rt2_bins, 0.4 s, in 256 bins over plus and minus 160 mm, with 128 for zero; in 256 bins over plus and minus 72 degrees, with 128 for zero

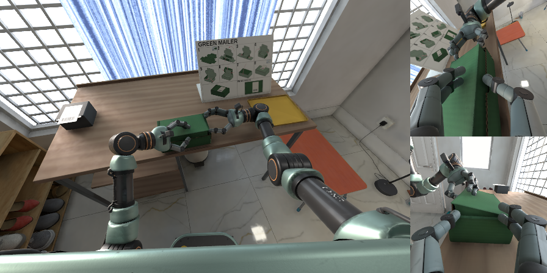R 576 -40 857, -20 98 -1, 97 20 12, 69, tips 0 -43 146, 12 43 147, -12 44 147. L 503 56 862, 48 -75 -46, -81 -19 -55, 32, tips 0 16 141, 12 -31 147, -12 -35 147. Base. Head -2 52. Camera 120 -4 1337, 62 -2 -79, -3 -100 0

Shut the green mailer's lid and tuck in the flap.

0 128 128 128 128 128 128 105 128 127 128 128 128 128 128 127 127 127 128 133 128 128 128 116 128 139 127 128 128 128 128 130 127 128 128 128 128 128
